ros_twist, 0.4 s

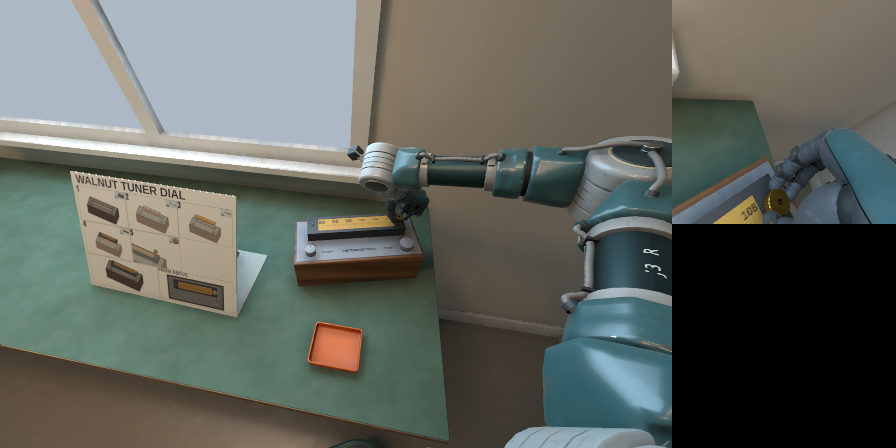R 549 -298 954, 0 0 -100, 33 -94 0, 16, tips 17 32 124, 24 63 126, 5 63 124, -10 42 57, -22 42 51. Base. Camera 131 -24 1432, 66 -17 -73, -26 -97 0

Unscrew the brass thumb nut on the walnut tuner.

twist: {linear: {x: -0.001, y: -0.003, z: 0.000}, angular: {x: -0.02, y: 0.00, z: 2.04}}
gripper: {position: 0.001}
thumb: {thumb_x: 0.000, thumb_y: 0.000, thumb_z: 0.000}
index: {index_x: 0.000, index_y: 0.000, index_z: 0.000}
middle: {middle_x: 0.000, middle_y: 0.000, middle_z: 0.000}
ring: {ring_x: 0.000, ring_y: 0.003, ring_z: -0.002}
little: {little_x: 0.000, little_y: 0.000, little_z: 0.000}
cmd_vel: {linear: {x: 0.000, y: 0.000}, angular: {z: 0.000}}
